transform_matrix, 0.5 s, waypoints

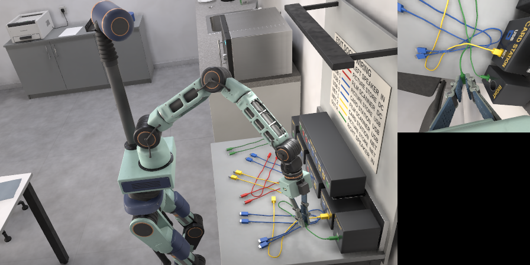R 572 -314 116, 14 -25 -96, 88 48 1, 11. Base. Camera 313 -1231 1160, -6 83 -55, 99 -2 -13
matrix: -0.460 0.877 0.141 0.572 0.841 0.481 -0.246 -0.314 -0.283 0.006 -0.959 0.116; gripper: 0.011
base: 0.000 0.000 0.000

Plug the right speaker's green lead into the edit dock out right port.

matrix: -0.855 0.411 0.315 0.590 0.387 0.911 -0.139 -0.253 -0.344 0.003 -0.939 0.170; gripper: 0.000
